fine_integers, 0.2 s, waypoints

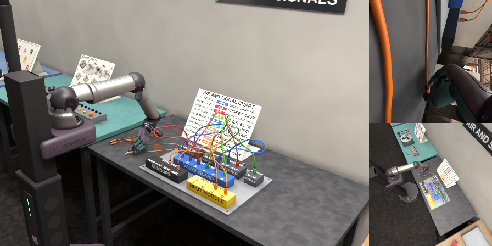R 423 21 813, -74 35 -58, -43 -90 1, 10, tips 15 29 124, 15 65 125, 6 44 74, -10 40 66, -21 39 59. Base. Camera -660 -1316 1726, 68 61 -40, 67 -74 2
42336,2063,81339,-25626,5859,13271,998,1474,2931,12448,1499,6480,12510,579,4379,7426,-965,4017,6647,-2095,3901,5938,0,0,0

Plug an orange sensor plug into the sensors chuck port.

42341,2065,81087,-25647,5867,13239,982,1492,2954,12478,1450,6484,12503,561,4384,7442,-972,4025,6679,-2072,3901,5939,5,-11,0
